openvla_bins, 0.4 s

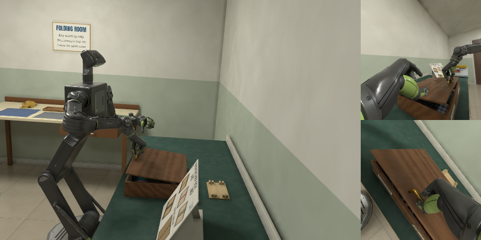R -250 205 1800, -17 96 23, 90 6 42, 0, tips 16 42 123, 17 53 125, 7 45 63, -10 43 56, -22 42 51. L -233 60 2076, -1 63 -77, -63 59 50, 21, tips 15 -22 124, 15 -72 125, 6 -44 75, -10 -40 66, -21 -39 59. Base. Camera 777, 6 -97 -23

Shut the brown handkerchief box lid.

125 142 131 127 132 115 2 128 128 128 128 128 128 128 128 128 128 128 128 128 128 128 128 128 128 128 128 128 56 128 128 128 128 128 128 128 128 128 128 128 128 128 128 128 128 128 128
